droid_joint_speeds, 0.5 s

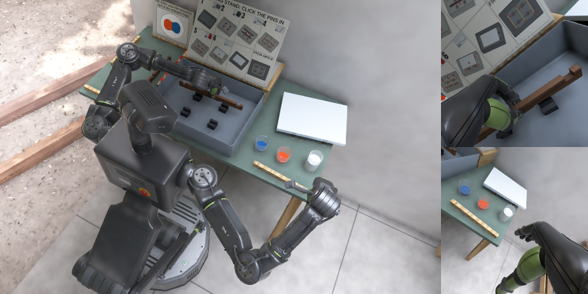R joints 94 126 -48 101 111 -99 -16, 156 -569 1009, 0 0 -100, 100 0 0, 96, tips 15 -12 123, 21 106 124, 4 106 125, -13 107 122, -28 104 102. L joints 109 14 -97 100 67 -83 89, 501 -27 883, 5 1 -100, -100 -1 -5, 5, tips 15 -36 123, 23 -56 125, 6 -56 125, -10 -43 56, -22 -42 51. Torso joints 239. Base. Camera -415 -462 2002, 51 21 -84, 46 -89 6

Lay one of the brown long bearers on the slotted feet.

[0.00, 0.00, 0.01, 0.00, 0.00, 0.00, 0.00, 0.00, 0.000, 0.000, 0.000, 0.000, 0.000, 0.000, 0.000, 0.000, 0.000, 0.000, 0.000, 0.000, 0.000, 0.000, 0.000, -0.04, 0.00, -0.05, 0.02, -0.06, 0.05, 0.02, 1.00, 0.000, 0.000, 0.000, 0.000, 0.000, 0.000, 0.000, 0.000, 0.000, 0.000, 0.000, 0.000, 0.000, 0.000, 0.000, -0.002, 0.000, 0.000, 0.000]
